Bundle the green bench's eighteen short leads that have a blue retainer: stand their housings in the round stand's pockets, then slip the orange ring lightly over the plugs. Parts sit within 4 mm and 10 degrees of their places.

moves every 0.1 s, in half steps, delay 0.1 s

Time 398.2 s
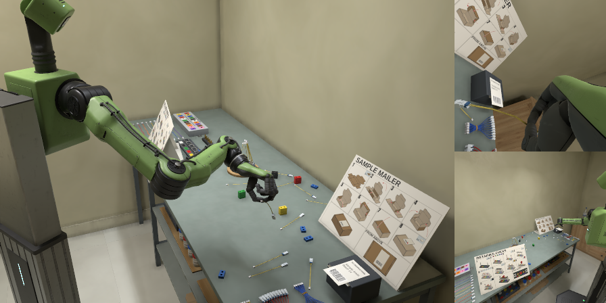C524 R533665521512578439593470481000t517539606i519551608m507543571r490540563e464627493

R591440468462468513500
R589440469464468513500
R585442469466470512500
R570448473471476508500
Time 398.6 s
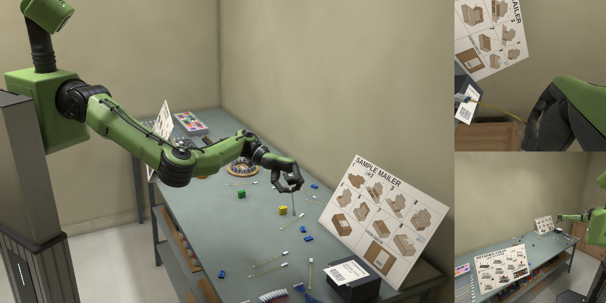C524 R553652514522561423597478511000t517539606i519551608m507543571r490540563e469618493

R551460479479482505500
R528478490488490502500
R508492497
hold
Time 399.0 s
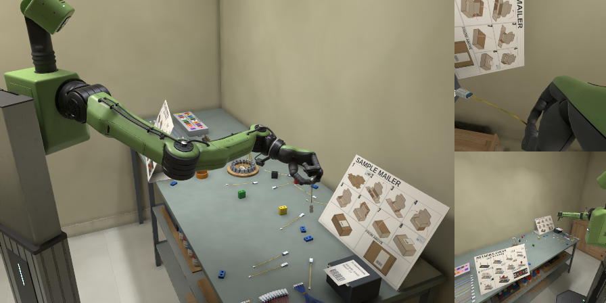C524 R565642509530549418595487527000t517539606i519551608m507543571r490540563e471614494

hold
hold
hold
hold
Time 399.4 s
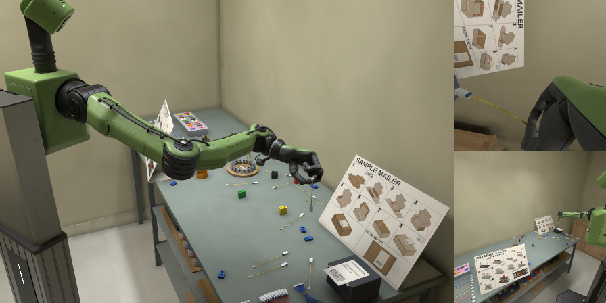C524 R565642509530549418595486527000t517539606i519551608m507543571r490540563e471614493

R500502502
hold
R500500500500500500500
R500500500
hold
B500500502
B501500509
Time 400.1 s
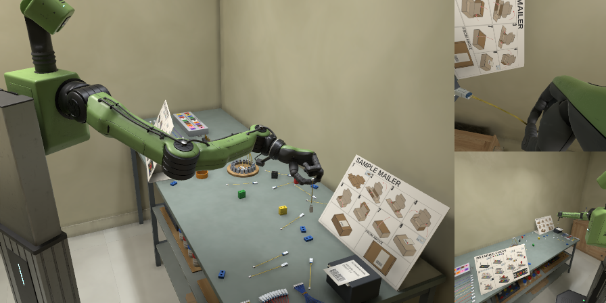C524 R565643509530549418595486527000t517539606i519551608m507543571r490540563e471614493

B503500520
R499500504 B505500531
B506500540
R499498506 B507500549
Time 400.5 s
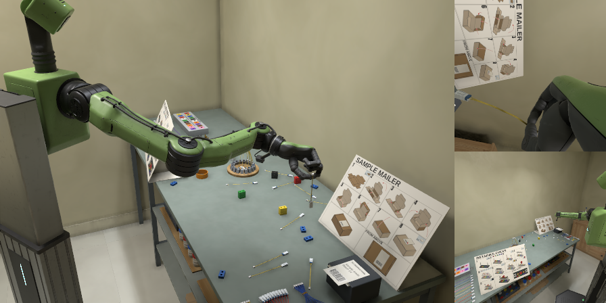C524 R567643520535549420594486532000t517539606i519551608m507543571r490540563e475614500

R499498504 B509500557
B510501564
R499500504 B511501570
R499500504500500500500 B511501574
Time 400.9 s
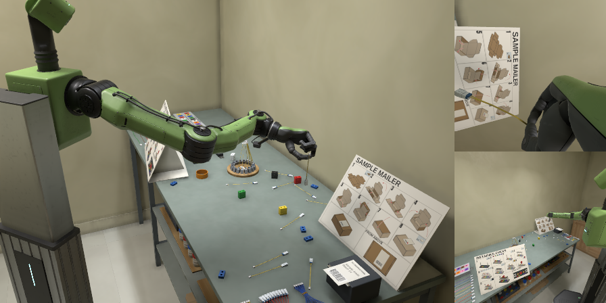C524 R571643558547549427587486547000t517539606i519551608m507543571r490540563e483614523

B512501577
R497498501 B512501580
B512501582
B512501581
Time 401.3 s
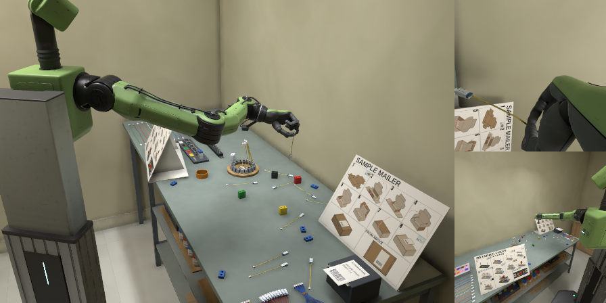C524 R565643611563549439574487566000t517539606i519551608m507543571r490540563e487614557

B512501579
B512501576
B511501572
B510501566
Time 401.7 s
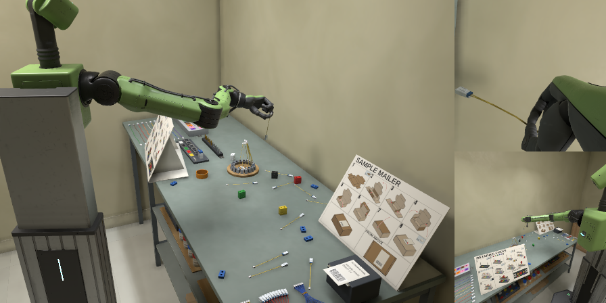C524 R546643663575549456557487581000t517539606i519551608m507543571r490540563e484614592

B509501559
B508501552
R502500499 B507500544
B505500534
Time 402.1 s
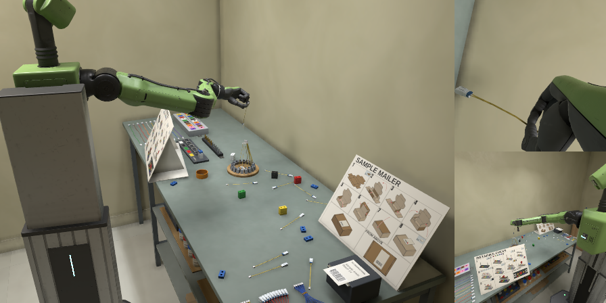C524 R524643699582549470541487590000t517539606i519551608m507543571r490540563e476614617

B503500524
R502500496 B502500514
hold
hold
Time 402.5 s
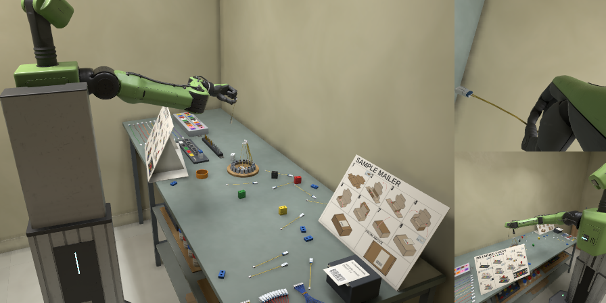C524 R513643712584549476534487593000t517539606i519551608m507543571r490540563e471614628

hold
hold
hold
hold
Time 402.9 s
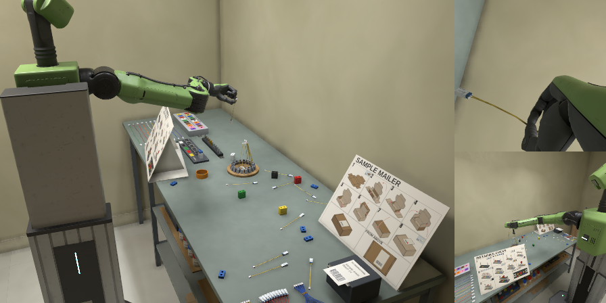C524 R513643712584549477534486593000t517539606i519551608m507543571r490540563e471614628

R500504500
R500516500e500516500
R499528498e500530500
R498540501e500540500
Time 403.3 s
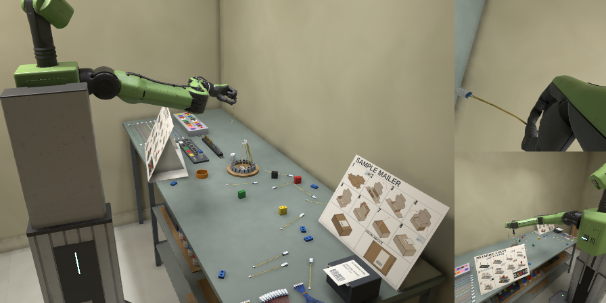C524 R513644712584549477534486593000t517539606i519551608m507543571r490540563e471615628

R499548503e500544500
R500554500e499548498
R500550500e500546500
R500548500e500546500
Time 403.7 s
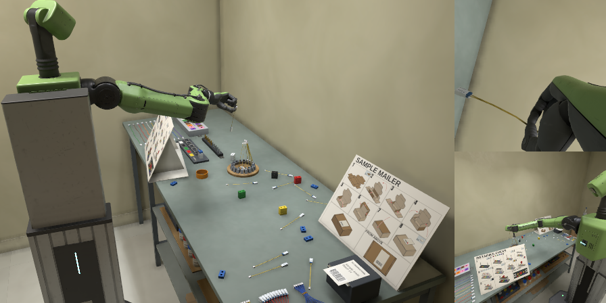C524 R513654712584549477533487593000t517539606i519551608m507543571r490540563e471625627

R498544501e500546500
R498546501e500546500
R498546501e500546500
R500544500e500544500
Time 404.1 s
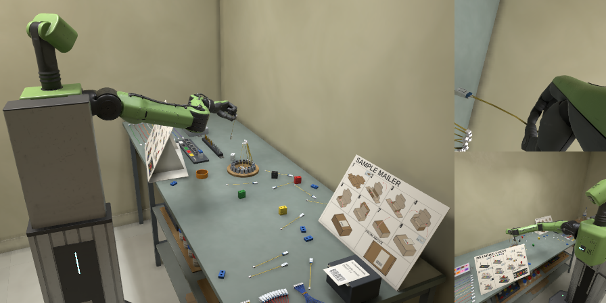C524 R513665712584549477533487593000t517539606i519551608m507543571r490540563e471635627

R500546500e500546500
R499546503e500546500
R498546501e500546500
R498542501e500544500
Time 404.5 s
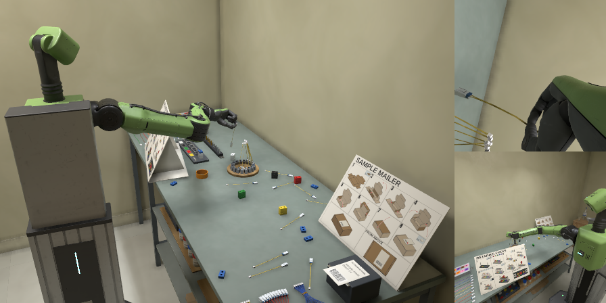C524 R513673712584549477533487593000t517539606i519551608m507543571r490540563e471645627

R500534500e501542502
R500520500e499530503
R498508501e501512502
hold
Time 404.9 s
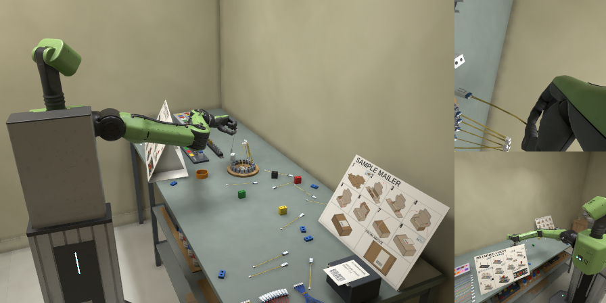C524 R513682713584549477534487593000t517539606i519551608m507543571r490540563e471653628

R499500498
hold
hold
R509502500501498497500
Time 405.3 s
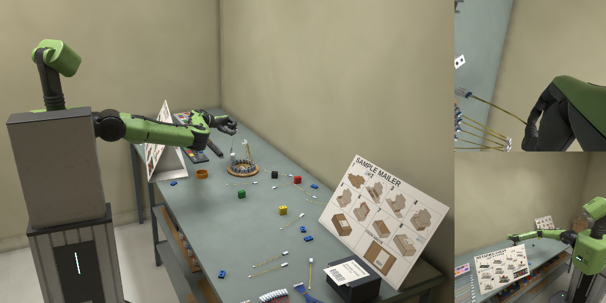C524 R513682712584549477534486593000t517539606i519551608m507543571r490540563e471653628

R521502500501494493500
R536502503501486488500
R547502507500480487500
R548504513498472488500
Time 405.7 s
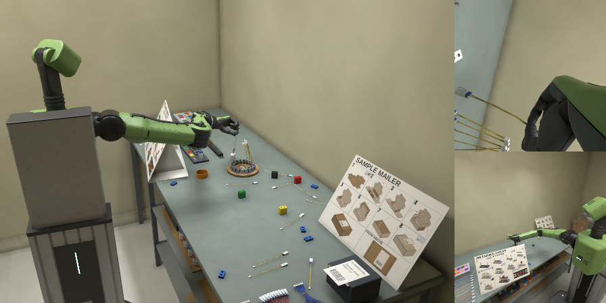C524 R518682713587545481528485595000t517539606i519551608m507543571r490540563e473650626

R542506518494468489500
R528510519489468492500
R515516515485472494500
R504520507484480495500
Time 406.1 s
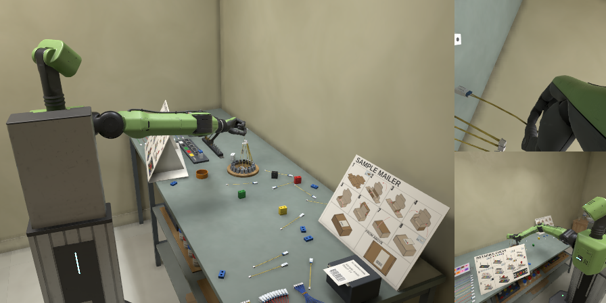C524 R527683717593537499506488599000t517539606i519551608m507543571r490540563e476636626

R500520500485486492500
R498516496486492491500
R497510495489496492500e498494505
R499510494494498497500e504514491
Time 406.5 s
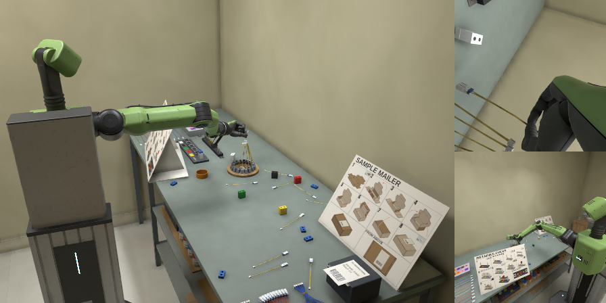C524 R527687718594533506494499600000t517539606i519551608m507543571r490540563e475628630

R501506493496500497500e503510494
hold
R497500499
hold
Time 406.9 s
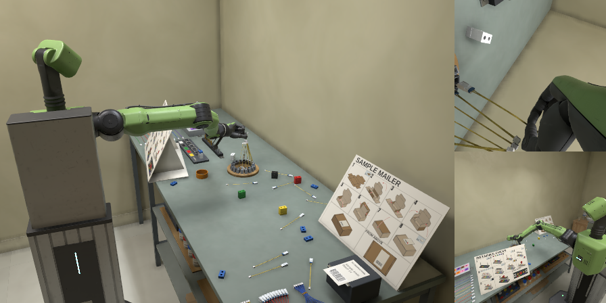C524 R527688717595531505493503600000t517539606i519551608m507543571r490540563e475630629

hold
hold
hold
hold
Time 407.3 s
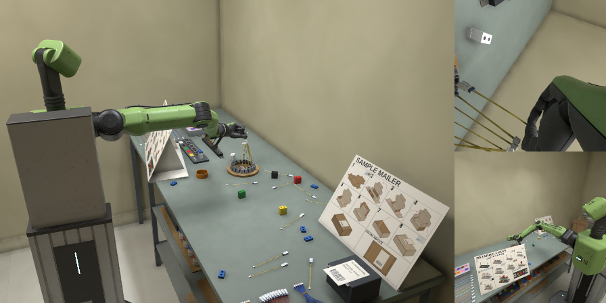C524 R527688717595530506493503600000t517539606i519551608m507543571r490540563e475630629

hold
hold
R504502498499500503500
R505506497500500504500
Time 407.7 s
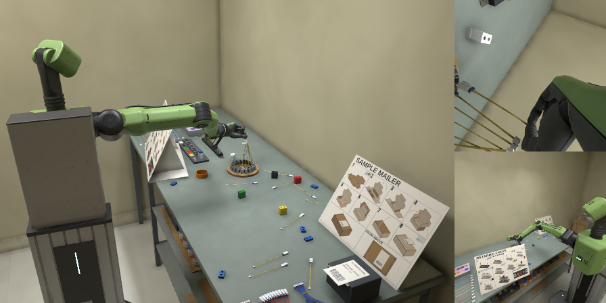C524 R527688717595530505493503600000t517539606i519551608m507543571r490540563e475630629

R504508498501500506500
R503504501
R503506501503498505500e498488505
R504508498504498507500e498478513
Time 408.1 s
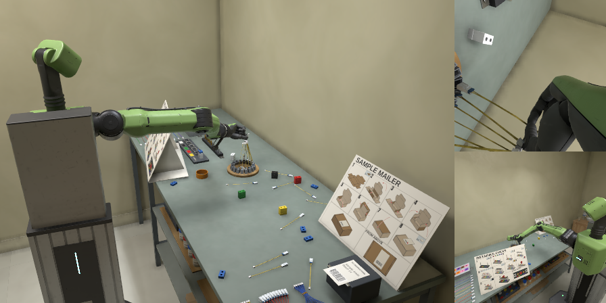C524 R528689716594534506493502600000t517539606i519551608m507543571r490540563e476634626

R504508498504500507500e500498500
R503510496503502505500e503520489
R493508492496502497500
R482504487492502489500
